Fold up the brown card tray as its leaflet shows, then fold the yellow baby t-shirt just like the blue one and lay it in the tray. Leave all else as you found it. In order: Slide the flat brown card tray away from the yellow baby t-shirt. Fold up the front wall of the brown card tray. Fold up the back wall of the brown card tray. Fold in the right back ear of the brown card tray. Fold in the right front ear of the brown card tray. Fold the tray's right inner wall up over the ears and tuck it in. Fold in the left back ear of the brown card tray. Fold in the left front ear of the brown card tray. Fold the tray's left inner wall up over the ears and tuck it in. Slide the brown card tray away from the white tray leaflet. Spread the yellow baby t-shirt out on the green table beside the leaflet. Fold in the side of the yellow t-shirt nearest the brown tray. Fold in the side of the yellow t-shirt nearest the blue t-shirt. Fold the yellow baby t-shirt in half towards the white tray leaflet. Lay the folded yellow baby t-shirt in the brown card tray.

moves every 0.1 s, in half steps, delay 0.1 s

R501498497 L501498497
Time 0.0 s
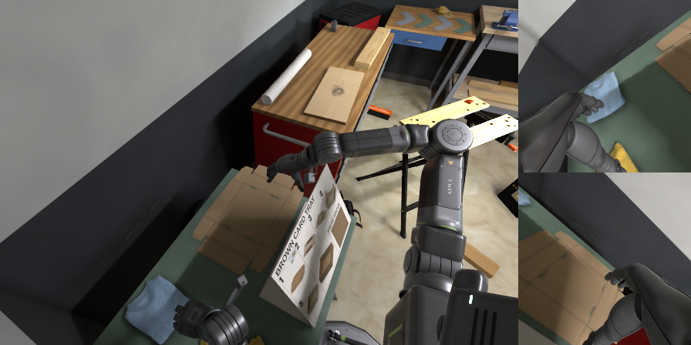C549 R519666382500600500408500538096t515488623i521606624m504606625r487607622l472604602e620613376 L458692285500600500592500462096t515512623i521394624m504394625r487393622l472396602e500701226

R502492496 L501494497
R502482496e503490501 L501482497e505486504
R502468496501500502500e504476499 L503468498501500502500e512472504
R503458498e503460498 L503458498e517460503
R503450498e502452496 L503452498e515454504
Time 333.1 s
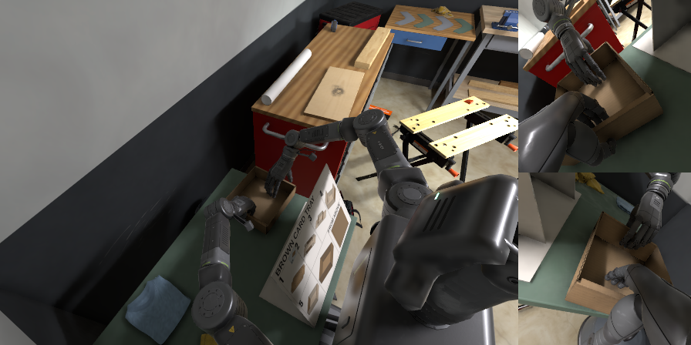C549 R520717416505599491431496428096t515488623i521606624m504607625r487607622l472605602e587628408 L483713376503600505447505416029t516471623i521428626m504427625r487427621l472431609e477648281

L498498494i500504499
hold
L496498495
hold
hold
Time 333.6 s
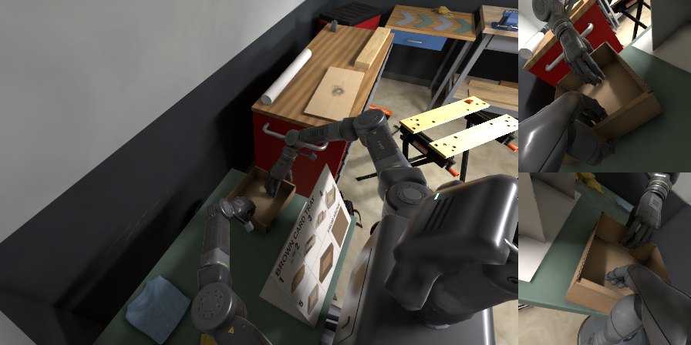C549 R520716416504599490431496428096t515488623i521606624m504606625r487607622l472605602e587628408 L483713376503600505447505416029t516471623i521428625m504427625r487427621l472431609e477648280

Rm500494501
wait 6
Rm499494502
hold
hold
hold
hold
L499498498
L500498500t499502501i500502500m500502500l500498500
L500498500t499506501i501500500m501500500r500499500l500495500
L501498502t499509501i500498500m500498500r500498500l500493500
L501500502i500498500l500494500
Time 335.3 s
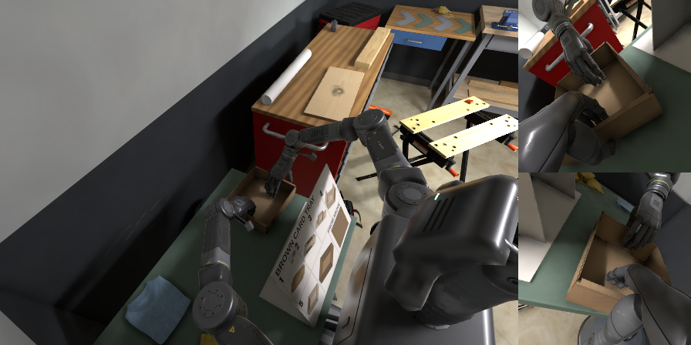C549 R520716416505599491431496428096t515488623i521606624m504607625r487607622l472605602e587628408 L483712376503600505447505416032t515474624i521428625m504427625r487427621l472428609e477648281

L503500503
Rm500494502 Li500499500
L500500500
hold
hold
Li500501500
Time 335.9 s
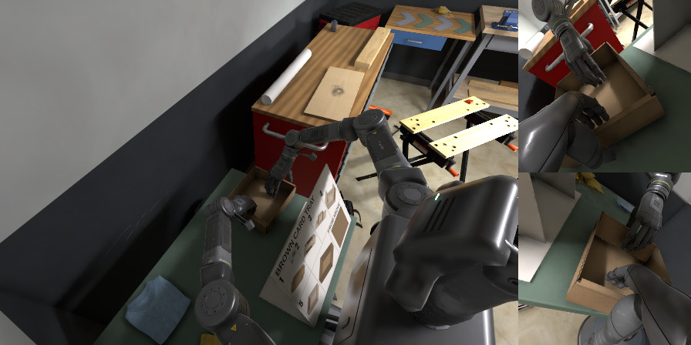C549 R520716416504599491431496428096t515488623i521606624m504607625r487607622l472605602e587628408 L484713377503600505447505416040t515480624i521425625m504425625r487426621l473424609e478648282

Lt500498500i501500500r500502500l500502500
Lt500496500i501500500r500505500l500505500
L500502500i499500500
Lt500497500i499500500r501500500l500505500
L499502496t500497500r500499500l500505500
Rm500493502 Ll500505500
L498500494t500497500l500505500
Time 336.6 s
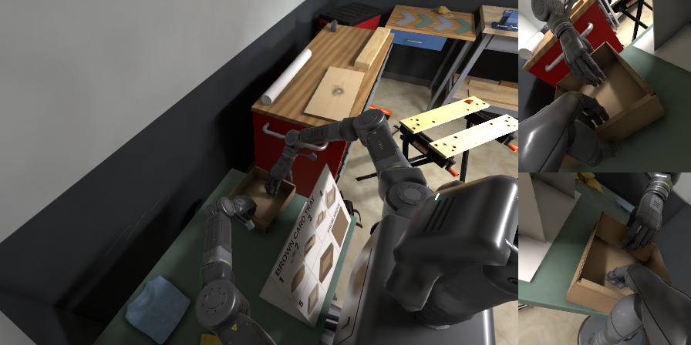C549 R520716416504599491431496428096t515488623i521606624m504607625r487607622l472605602e587628408 L484713377502600505447505416035t515475624i521425625m504425625r487427622l473432609e478648282

L498500494t500497500l500505500
Ll500505500
L498500494t500497501l500500499
Ll500499500
L495500494t500497500
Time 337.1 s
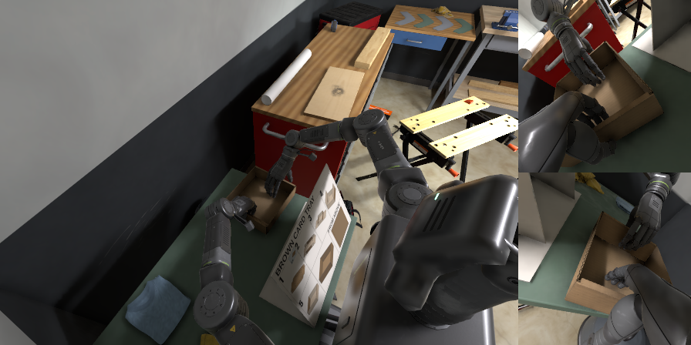C549 R520716416504599491431496428096t515488623i521606624m504607625r487607622l472605602e587628408 L483713376502600505446505416032t515471625i521425625m504425625r487426622l472433609e477648281

Lt500495500
Lt500495500m500501500
hold
Lt500496498i500504499m500502499l500496500
Lt502483493i500511498m500507498r500503499
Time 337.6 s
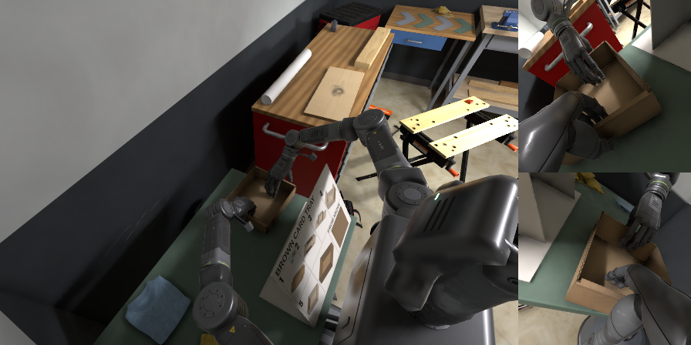C549 R520716416504599491431496428096t515488623i521606624m504606625r487607622l472605602e587628408 L483713376502600504446505416028t515467625i521425625m504424626r487426622l472432610e477648281

Lt503471487i500517496m501510497r501505499
L500498497t503469485i500518496m501510497r501506499
Lt503472487i499516496m500508498l500502499
Li499516496m500509498
Lr500504499
hold
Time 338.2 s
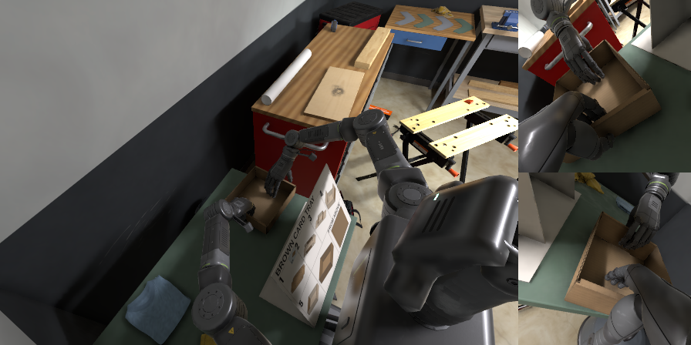C549 R520717416505599491431496428096t515488623i521606624m504606625r487607622l472605602e587628408 L483714376502600504446505416019t516463623i521430625m504429625r488429621l473430609e477648280

Ll500499500
Rm500494502
hold
hold
hold
Rm499495501
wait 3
L502496499503500497500t503471486r500504499l500501500
Rm500494502 L500496497505500496500t503470485i500516495
L500494497507500496500
Rm500494503 L500494497507500496500
L499494498507500496500
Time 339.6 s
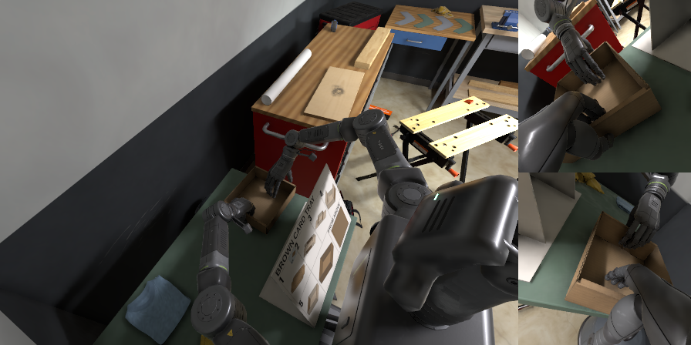C549 R520717416505599491431496428096t515488623i521606624m504606625r487607622l472605602e587628408 L482713375505600508446509416018t516462623i521430625m504429625r487429621l473431609e476650278

L500494497506500495500
Rm499495502 L499494496506500495500
L499494496507500496500
hold
Lt503474487i499517495m500509497r500505499
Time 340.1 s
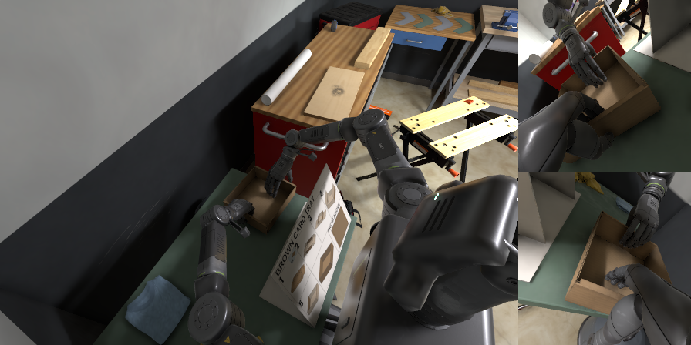C549 R520716416504599490431496428096t515488623i521606624m504606625r487607622l472605602e587628408 L482713375508599513447515417016t516460622i521430625m504429625r487429621l473431609e475652276

L500494500
hold
hold
Lr501505499
R506512498
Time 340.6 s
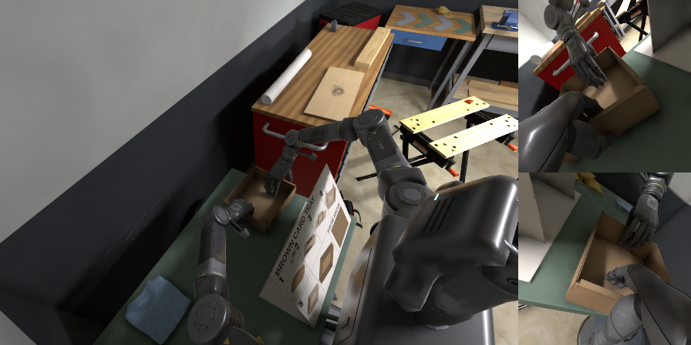C549 R520716416504599490431496428096t515488623i521606624m504606625r487607622l472605602e587628408 L482713375508599513447515417015t516460622i520431625m504430625r487430621l473431609e475652276

Lt503473487i500517495m501509497l500502500
hold
hold
Lr500505498
hold
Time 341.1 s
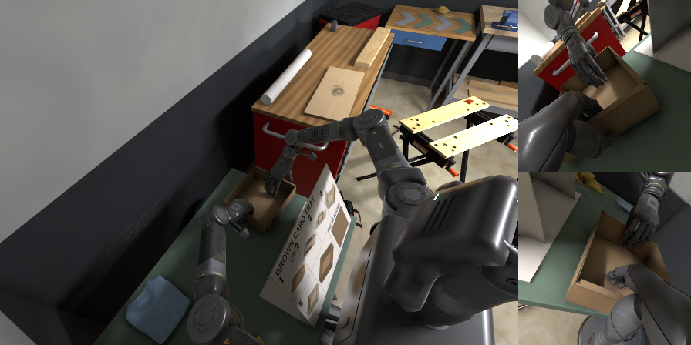C549 R520716416505599490431496428096t515488623i521606624m504606626r487607622l472605602e587628408 L482713375508599513447515417012t516460622i521433624m504432625r488432621l473432609e475652276

Rm499495501
hold
hold
hold
hold
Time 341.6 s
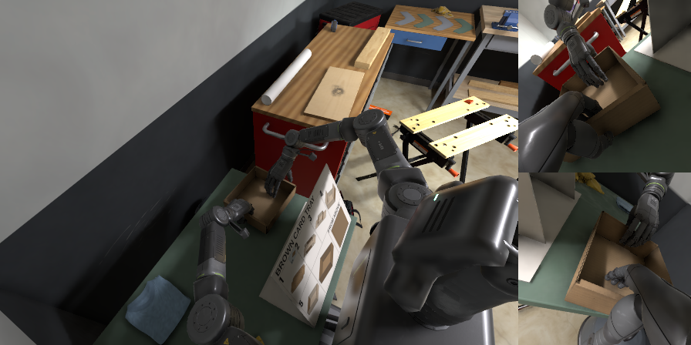C549 R520716416505599491431496428096t515488623i521606624m504606625r487607622l472605602e587628408 L482713375508599513447515417011t516459622i521434624m504433624r488432620l473432609e475652276

hold
L502496499502498499500l501502500
hold
L500496497503500497500t502475488
L499496496503500497500
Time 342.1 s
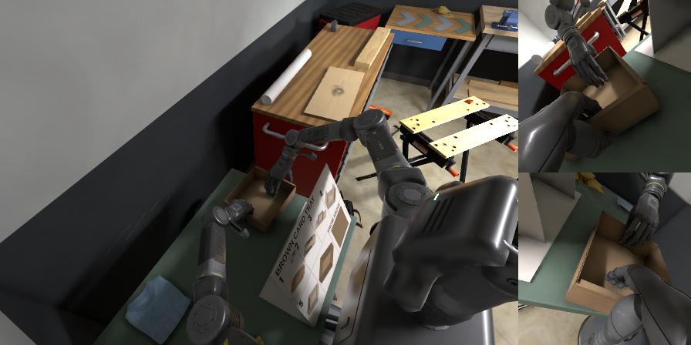C549 R520716416505599491431496428096t515488623i521606624m504606625r487607622l472605602e587628408 L482713375508599513447516417011t516459622i521434624m504433624r488433620l473432609e475652275

Rm499495502 L499496496503498497500t502474487i499515495m500508497
L499496496503498497500t502475488i499516495
Ll500502500
Rm499495503 L497496497503500497500i500516495m500508497r501504499
L497494497
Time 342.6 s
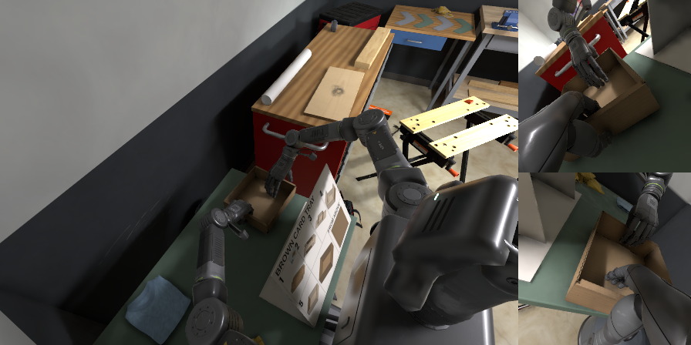C549 R520716416505599490431496428096t515488623i521606624m504607625r487607622l472605602e587628408 L482713374510598515447518417008t515457622i520435624m504434624r488433620l473432609e474653274

hold
hold
hold
Lt502477489m500507498r500504499l500503500
R504512496m499495501
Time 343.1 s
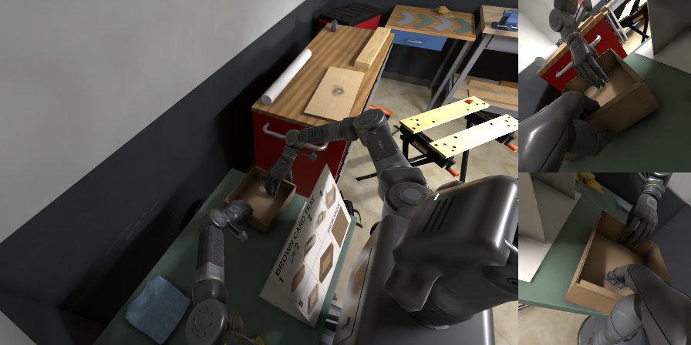C549 R520716416504599490431496428096t515488623i521606624m504606626r487607622l472605602e587628408 L482713374511598516447519417005t516456622i521436624m504435624r488434620l473432609e474653274

hold
Lt502476488i499515495m501507497l501504499
hold
hold
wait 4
L500502500498498501500t502478490i500514495m500506498
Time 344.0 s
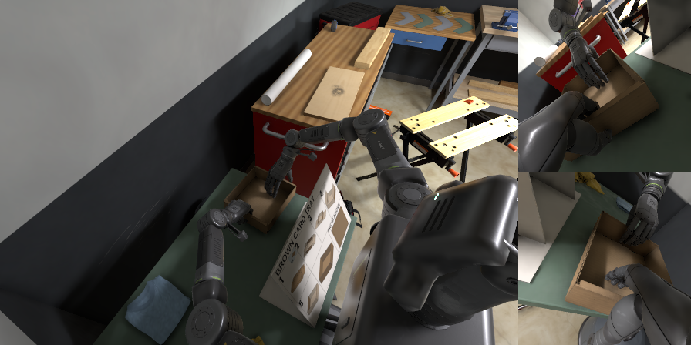C549 R520716416505599491431496428096t515488623i521606624m504606625r487607622l472605602e587628408 L482713374511598516447519417004t516456622i520437624m504436624r488435620l473434609e474653274

Rm500496501 L501506502497498503500t502479491i500513496
L501508502495498504500
R506510498503500495500 L503510500494498505500
R506512498 L504516502494500505500t502480490i500511496m500505498
L503518503494500505500
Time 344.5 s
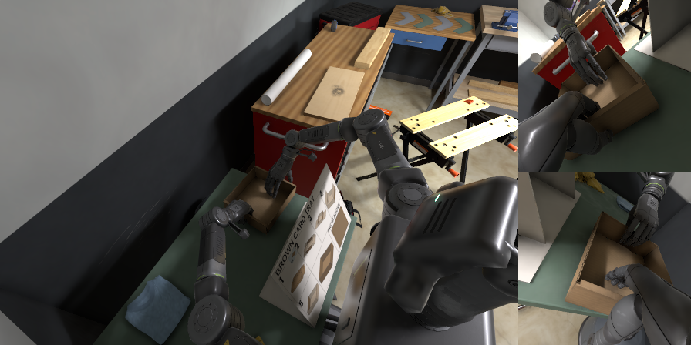C549 R520716416505599491430497428096t515488623i521606624m503606625r487607622l472605602e587628408 L482714374507599512447514416004t516456623i521438624m504437624r488436620l473435609e475652276

R504514499 L503520500491500505500r500502500l500502500
Rm501497502 L503520500491498505500t503475487r500500501l499500500
L503522500491498505500
Rm501497502 L503522500493500504500r500501500l500501500
L503522500493500504500
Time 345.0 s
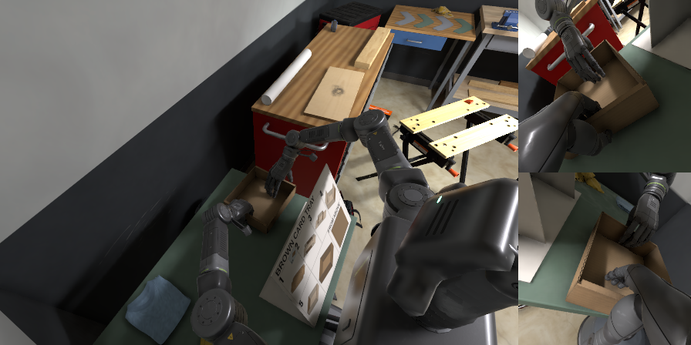C549 R520716416504600491430497428096t515488623i521606624m503606625r487607622l472605602e587628408 L482714374503600506447507415004t516456622i521438624m504437624r488435621l473434609e477650279

Rm502497502 L504522502491500505500
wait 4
Rm502497501
hold
hold
R503516497
hold
hold
hold
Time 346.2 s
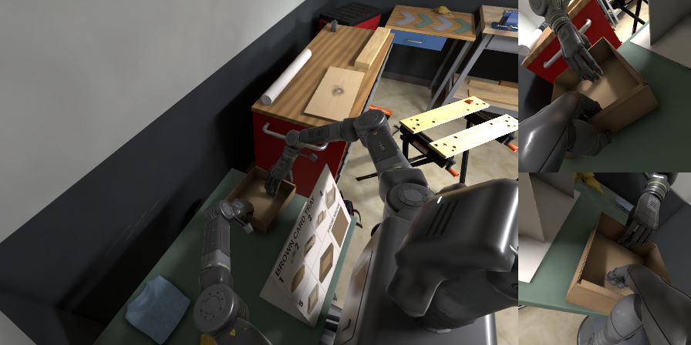C549 R520716416504600491430496429096t515488623i521606624m504606625r487607622l472605602e587628408 L482714375501600503447503415004t516456622i521438624m504437624r488436620l473435609e478649281

hold
hold
hold
hold
hold
Rm502498501
hold
hold
hold
hold
Rm501498502
hold
hold
hold
hold
hold
hold
hold
hold
hold
hold
hold
hold
Rm501499501
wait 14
Rm502498502
hold
hold
hold
hold
Rm501499501
hold
hold
hold
hold
hold
hold
hold
hold
hold
hold
R503506497 L502514499t502479490i499508497m500503499r500501500
R503498497 L502506499t502482492i499507498m500502499
R503490497 L502504499t501485494i500506499m500502500r500500501
R502484496t500503501i500498501m501495500r500497500l500498501 L501504499t501487495i500505499m500502500
R499482496503496497500m500497499 L502504496501500499500t501490497i500504499m500501500
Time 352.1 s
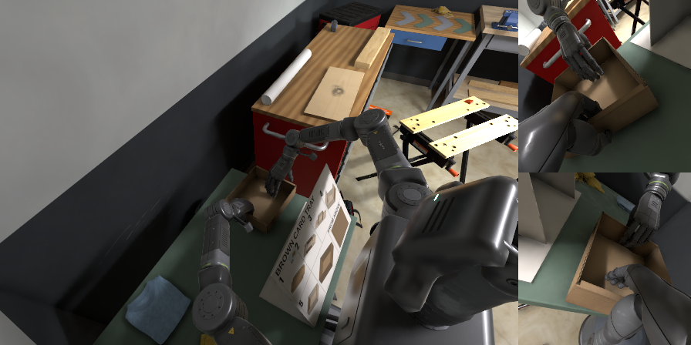C549 R520716416507599491430498428096t515488623i521606624m505605626r487607622l472604602e588627408 L482714375501600503447503415005t516456622i521437625m504436624r488435621l473435609e477648281

R497488497504492499500t500505501i500495501m499499499 Lt500494498i500503499l499500500
R497494497506492500500t500504501i500497501m499502499r500497500l500498501 L500506494501500499500t500498499i500501500m500501500l500500501
R499494499506492500500t500508502i500496501m499500500r500494500l500496502 L502506496500500497500t500500499i500501500m500501500r500500499l501500500
R501494499504492502500t499503500i500498500m500498500r500499500l500501500 L502506496501500499500t500501500i500499500m500499500r500499500l501499500
R500494497504492502500t499504500i500495500m500495500r500496500l500498501 L502504496501500499500t500499500i500501500m500500499l500500499
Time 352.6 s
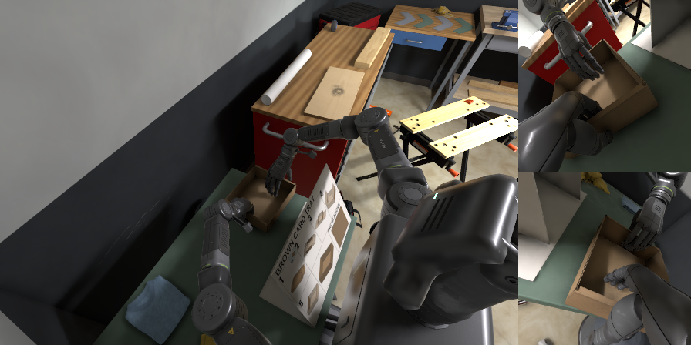C549 R520713416507600496435502424092t516495625i521600626m504603625r487600622l472600604e588626408 L482714375503600504447505415007t515458623i521436625m504436625r488435621l473435609e477649280

R500494497504492502500m500495500r500496500l501496502 Lt500499500i500499500m500499500l499499500
R500494497504492502500t500503500i500496500m500495500r500497499 L502500496501500499500t500501500i500498500m500497500r500497500l499497500
R500494497503492500500t500503500i500496500m500495500r500496500l500495503 Lt500514500i500490500m500490500r500492500l500491500
R500494497504492499500t500503500i500496500m500495500r500496500l500494503 L502496499502500499500t500513500i500496500m500496500r500498500l500498500
R499494498506492500500t500503500i500496500m500495500r500495500l500498501 L502480499503500497500t500515501i500493501m500494501r500495500l500495500
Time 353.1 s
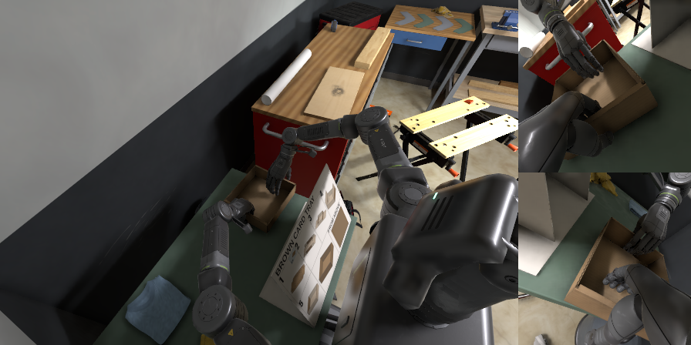C549 R520712417506600500441503419080t515500625i521594626m504596625r487595622l472596607e587626408 L482715375504600505447507416020t515464623i521430625m504429624r488429622l473429609e477650279

R500494497504492502500t500503500i500496500m500495500r500496500l500495502 L502464496503498497500i500497500m500497501l500497500
R500494497504492502500t500503500i500496500m500495500r500496500 L500456494504496499500t500509501i500493500m500493501r500493500l500493500
R500494497504492502500t500505500i500496500m500495500r500495500l500496501 L499454496504494499500t500505500i500497500m500497500r500497500l500497500
Rt500508500i500496500m500495500r500495500l500495500 L500454497503494497500t500506500i500496500m500496500r500496500l500496500
Rt500505500i500494500m500495500r500495500l500496500 L500456497503496497500t500505500
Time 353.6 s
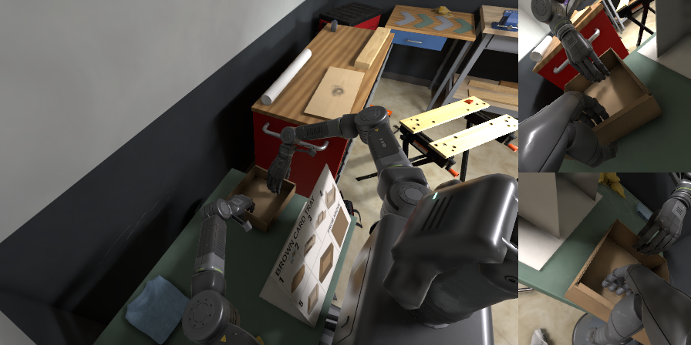C549 R519711417505600504447506415068t515505625i521588626m504588625r487588622l473589609e587625408 L482705375505599509450510414041t515479624i521423625m504423625r488424622l473424609e471646275

R502498499t500508500i500496500m500495500r500495500l500495500 L502456496503496497500t500505500l500496500e483476493
Rt500504500i500494500m500495500r500495500l500494500 L499456493502494499500t500504500r500498500l500497500
Rm500495500r500495500 L497454484502492499500t500503500l500497500
Rt500504500i500493500m500495500r500495500l500495500 L495454473503490500500t500503500i500498500m500499500r500497500l500497500
Rt500503500m500495500r500495500l500495500 L494454466503488500500
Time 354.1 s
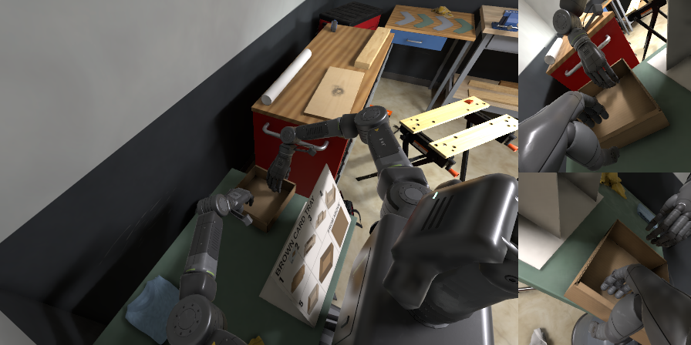C549 R519712417505600504447506415053t515513625i521580626m504581625r488581622l473580609e587625408 L482693374506599511455513412049t515485624i521421625m504421625r488421622l473419609e465640269

Rt500505500i500495500m500495500r500495500l500495500 L495456464503486497500t500503500i500498500m500498500r500498500l500498500
Rt500504500i500494500m500495500r500495500l500495500 L495454464503486497500i500498500r500498500
Rt500506500i500494500m500495500r500495500l500495500 L496454466502488499500t500502500i500498500m500498500l500498500e474462464
Ri500494500m500495500r500495500l500495500 L495454467502488499500t500502500i500498500m500498500r500498500
Rt500505500i500495500m500495500r500495500l500496500 L495458467502488499500
